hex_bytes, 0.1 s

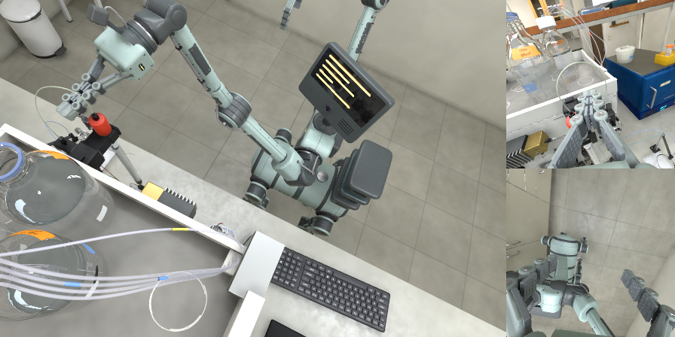R 228 712 883, 0 100 0, 43 0 90, 116. L -258 461 286, -61 26 -74, -77 0 64, 0. Camera 1974, 13 92 38, 99 -14 0

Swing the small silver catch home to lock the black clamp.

8008008008008008000007EC80081C800800800FFF
